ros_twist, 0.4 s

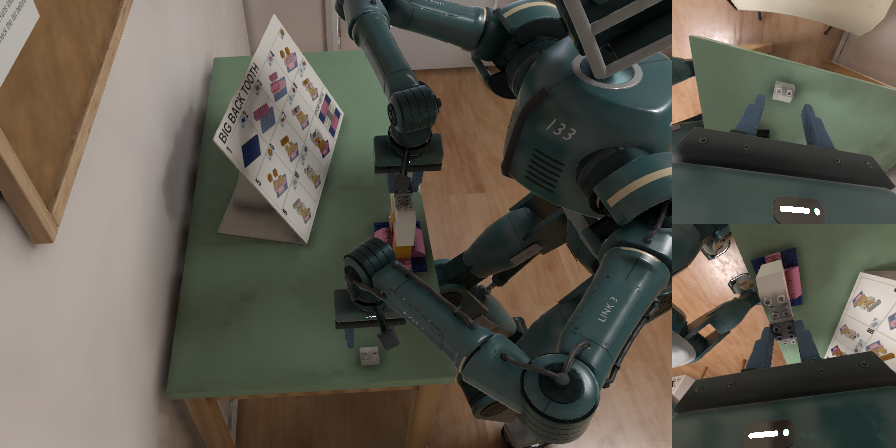R 324 -52 903, -4 -20 -98, 98 -19 0, 31. L 446 170 783, 0 0 -100, 99 -16 0, 51. Base. Camera 590 683 1694, -12 -64 -76, -97 22 -3

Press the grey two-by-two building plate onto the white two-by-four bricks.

right_twist: {linear: {x: -0.003, y: -0.001, z: -0.026}, angular: {x: 0.00, y: 0.00, z: 0.00}}
right_gripper: {position: 0.019}
left_twist: {linear: {x: -0.001, y: 0.000, z: -0.001}, angular: {x: 0.00, y: 0.00, z: 0.00}}
left_gripper: {position: 0.051}
cmd_vel: {linear: {x: 0.000, y: 0.000}, angular: {z: 0.000}}
